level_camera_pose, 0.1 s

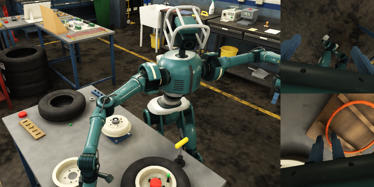R -198 886 592, -1 100 0, 5 0 -100, 18. L 771 677 1065, 0 100 0, -60 0 -80, 110. Base. Camera 922, 0 53 85, 100 -1 0
R451721398499600500505500400018 L693669516500600500440500420110 B500500500

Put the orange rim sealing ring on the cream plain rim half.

R451722398
